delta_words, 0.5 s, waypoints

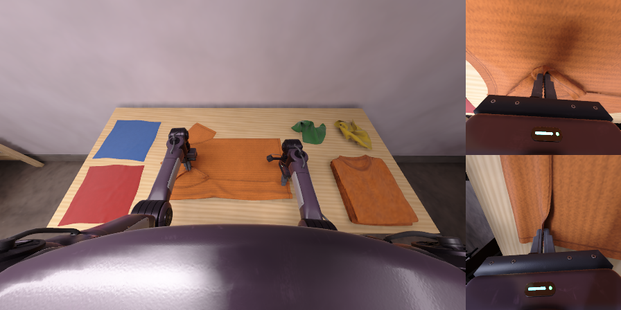R 255 742 293, 0 90 -44, 0 44 90, 3. L -236 738 377, 0 96 -28, 100 0 0, 3. Base. Head 0 58. Camera 1567, 0 85 53, 100 0 0

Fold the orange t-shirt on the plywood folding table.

R down 1 away 2 open 1 L away 1 open 1 B500500500
